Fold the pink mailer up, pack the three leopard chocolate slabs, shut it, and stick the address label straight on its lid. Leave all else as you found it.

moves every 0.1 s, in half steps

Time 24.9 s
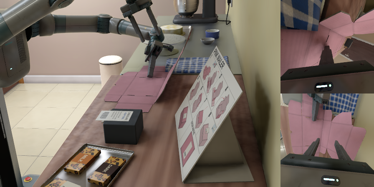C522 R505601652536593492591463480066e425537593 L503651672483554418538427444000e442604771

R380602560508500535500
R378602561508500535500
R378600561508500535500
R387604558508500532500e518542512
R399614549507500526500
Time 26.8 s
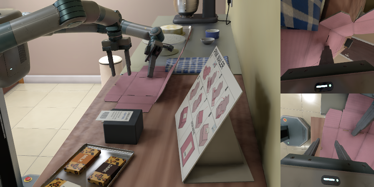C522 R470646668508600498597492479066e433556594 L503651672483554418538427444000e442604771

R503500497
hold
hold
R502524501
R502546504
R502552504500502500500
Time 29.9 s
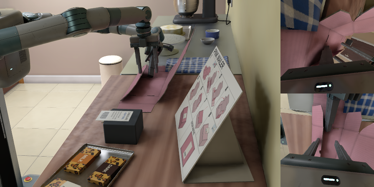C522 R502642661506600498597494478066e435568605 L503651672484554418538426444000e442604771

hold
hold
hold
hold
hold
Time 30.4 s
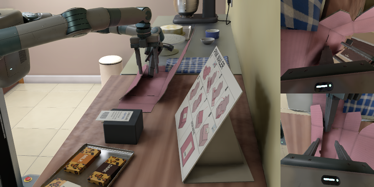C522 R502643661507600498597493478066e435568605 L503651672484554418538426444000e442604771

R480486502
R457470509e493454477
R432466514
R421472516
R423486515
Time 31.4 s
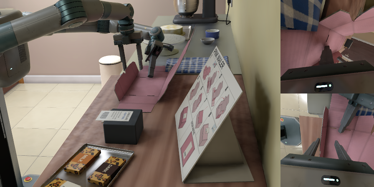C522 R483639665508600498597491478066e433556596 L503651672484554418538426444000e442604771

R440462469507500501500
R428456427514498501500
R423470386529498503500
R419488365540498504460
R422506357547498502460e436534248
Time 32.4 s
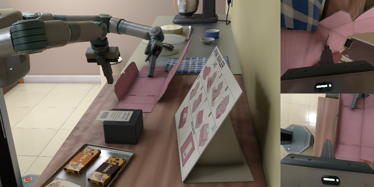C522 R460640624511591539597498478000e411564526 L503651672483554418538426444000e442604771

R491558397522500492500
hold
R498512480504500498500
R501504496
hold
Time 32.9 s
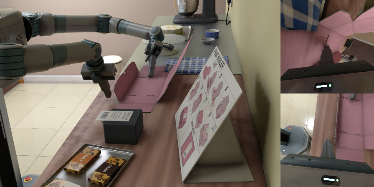C522 R459648611514587548597496478000e400575512 L503651672484555418538427444000e442604771

hold
R515504497502498501500
R535504492500496503500
R568492488
R597476491e543498540
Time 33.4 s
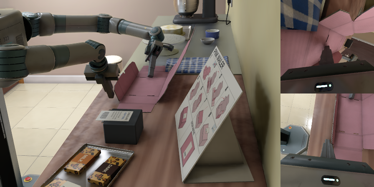C522 R463648610512587548598498479000e402576513 L503651672484555418538427444000e442604771

R614464515e562490563
R617460546
R597468584
R568480609
R529498616
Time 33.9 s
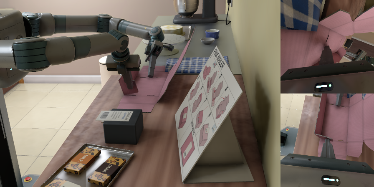C522 R483642619511587548598499480000e415574528 L503651672484554418538427444000e442604771

R500510611
R479514586
R473516558e515494525
R478512531
R489506507
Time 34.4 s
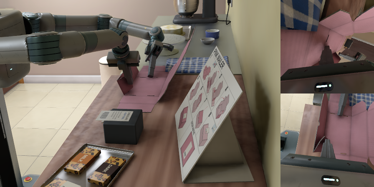C522 R481644635512587548598498479000e421573537 L503651672484554418538426444000e442604771

R510494472
R529486436
R526484408
R510488392502500501500
R490496392
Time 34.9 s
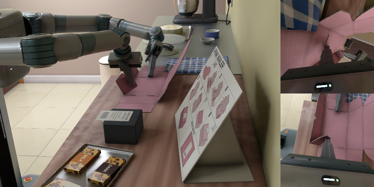C522 R484642624512587548598498479000e417574531 L503651672484554418538426444000e442604771

R483502397e449510433
R516504407e470514460
R558504416499500502500e500514497
R596502423500500503500
R614504425
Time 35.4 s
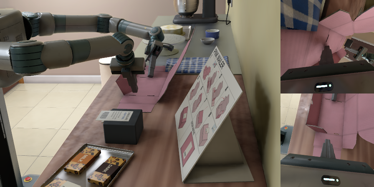C522 R489642605512586549598499479000e412577524 L503651672484555418538426444000e442604771

R618508428500500503500
R618516431
R616534449
R608548472
R576544508
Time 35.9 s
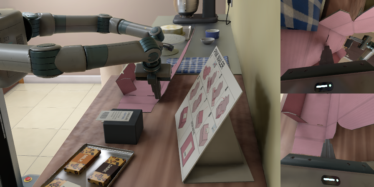C522 R512646593510586550598501480000e423584539 L503651672484554418538427444000e442604771

R537526537
R484494551
R443466552498500499500
R422448571e470452448
R421442591
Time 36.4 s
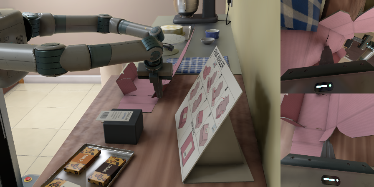C522 R512646600510587549598500479000e423583539 L503651672483554418538427444000e442604771

R448454612
R482472624
R516496621
R541514605
R548522575
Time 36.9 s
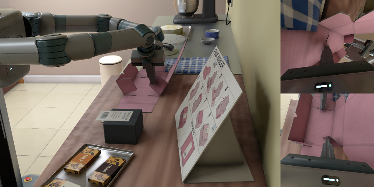C522 R506640621510587549598500480000e427578547 L503651672484554418538426444000e442604771

R545526546
R531518522
R513510506
R484492479
R455478454
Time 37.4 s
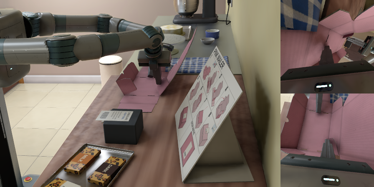C522 R512643629510587549598500480000e431581555 L503651672483554418538426444000e442604771

R446472423e456472411
R451478404e455482409
R468492397e459496423
R479502398e466508437
R489506424e476506460
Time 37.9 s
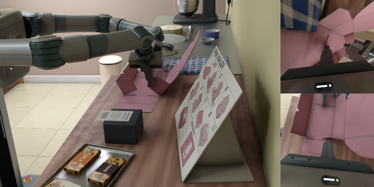C522 R504639612511586549598500479000e422578538 L503651672484554418538426444000e442604771

R495504455e488506480
hold
hold
hold
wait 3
R500502503
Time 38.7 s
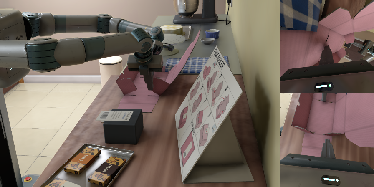C522 R503640606510587549598500480000e420578535 L503651672484554418538426444000e442604771

hold
hold
hold
R468470510482500503540
R439442525465500508540
R427422552460500509540
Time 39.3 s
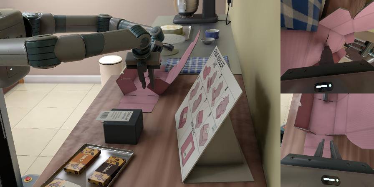C522 R501639607509588546598500480024e420573536 L503651672483554418538427444000e442604771

R436430577465500508540 L494534501
R464460602478500505500 L493508499
R487494618 L494480501
R503540611 L491470505513500500500
R507578590e540534568 L490466510517500498500e503456505
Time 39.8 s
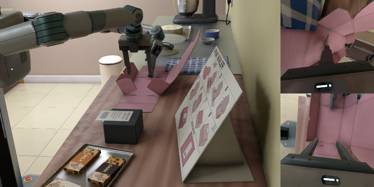C522 R493631626506596528598500480079e425561550 L503650673483557419539429442000e442602772

R504610562 L487466513519500495500
R501626537 L487472513519500495500
R499612520 L490478512519500495500
R500584510 L491482514520500498500
R499558504 L490480515520500498500
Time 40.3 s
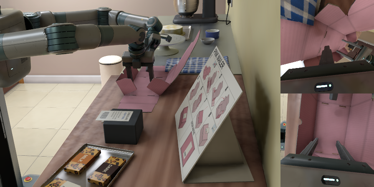C522 R494650635505596528598500480079e430572556 L501645675485566426537435434000e442594774

R496542499 L489480517519500495500
R488536490 L489480517519500495500
R477538481 L493482515519500495500
R467536474 L494484513518498497500
R459538464 L493484512518498497500
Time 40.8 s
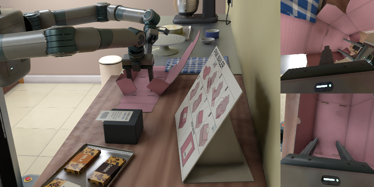C522 R493653635507595530598500479078e430573554 L500642679487576436536444425000e441588774

R455538461 L492484507
R454538458 L495490503508500499500
R456538456
R457538458
R457538458
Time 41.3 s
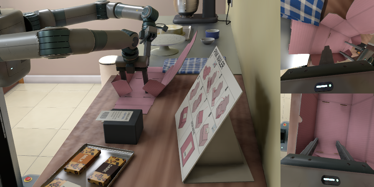C522 R487652630507595531598500479078e426572546 L499640681488580441535448422000e441585774

R459538459
R470538470
R485538483
R492538491e509508515
hold
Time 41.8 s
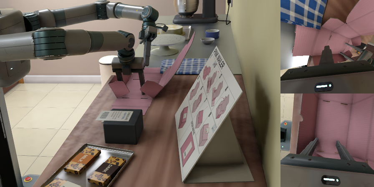C522 R484653627507595531598500479079e424572543 L499640680488580441535448422000e441585774

hold
hold
hold
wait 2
L501500493
hold
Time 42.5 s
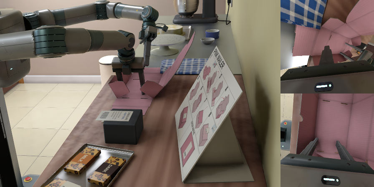C522 R484653627507595530598500479079e424571544 L499640680488580441535448422000e442585774

L501500493
hold
L501500496
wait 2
L511506524519514489540
L523514554538528482540e520464469
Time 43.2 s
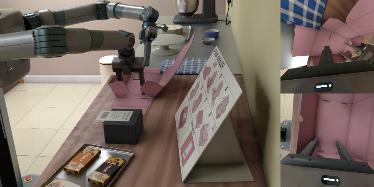C522 R484653627507595530598500479079e425570544 L499640680488581442534449421013e442585773

L532518578554538474540e527450457
L538518587561542472540e526450455
L540520591562542471540e523456459
L541522592561542472539e519466464
L541538590549532478500e513484477
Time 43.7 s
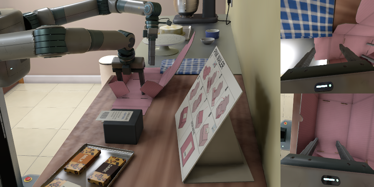C522 R484653627507595530598500479079e425570544 L505644695492596475506475403107e446576766

L540552581533522485500e505502491
L530554558518512491500
L520544532
L510526510
hold
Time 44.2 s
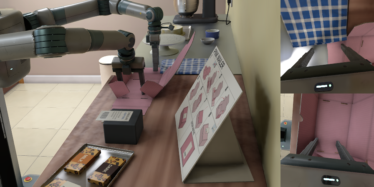C522 R484653627507595530598500479079e424571544 L511653708499600493492493401120e447578765

hold
hold
L504502495
L508502496
L513502497
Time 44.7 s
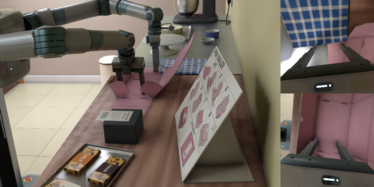C522 R484653627507595530598500479079e425571544 L512653708499600494492494400120e447578765

L515502497
L517502498
L517502501
L516502503
L516502505
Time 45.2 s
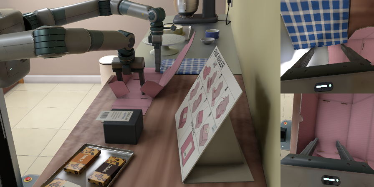C522 R484653627507595530598500479079e425571544 L514653708499600494492494400120e448578763

L516502505
L516502505
R501500498500500500500 L497500495500500500500
hold
hold
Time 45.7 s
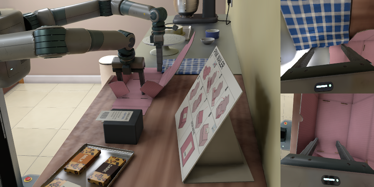C522 R484653627507595530598500479079e424571544 L516653709499600495492495400120e449578762

L492500494
hold
hold
R502502501500498500500 L487490497497500500500
R506502505500496500500 L487476497498502499500
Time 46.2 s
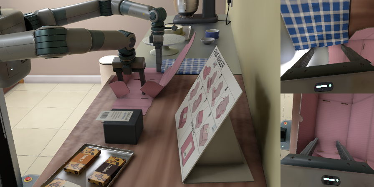C522 R485653627507595530598500479079e424570544 L515653708499600495492495400120e448578763

R505502507 L508448499497504487500
L541428500499508476500
L584438498500510469500
L613462494500510464484
L634488493499510463500
